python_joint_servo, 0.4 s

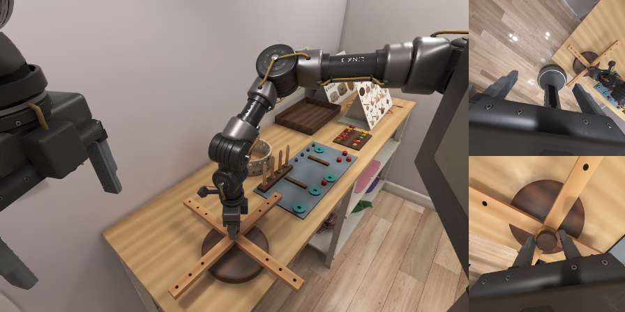R joints 88 8 -128 81 -52 2 -29, 543 -123 923, 2 0 -100, 25 -97 1, 48. L joints 134 14 -131 74 -77 48 139, 588 236 1352, 0 0 -100, 0 -100 0, 110. Torso joints 894. Camera 367 357 1552, 25 -78 -58, -96 -28 -5
right.servo_j([1.540, 0.138, -2.230, 1.419, -0.906, 0.039, -0.507])
right.gripper.move(0.048)
left.servo_j([2.339, 0.252, -2.288, 1.295, -1.353, 0.834, 2.430])
left.gripper.move(0.110)
torso.move(0.894)

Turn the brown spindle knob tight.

right.servo_j([1.545, 0.146, -2.233, 1.423, -0.888, 0.053, -1.373])
left.servo_j([2.340, 0.250, -2.289, 1.292, -1.354, 0.837, 2.427])
torso.move(0.893)
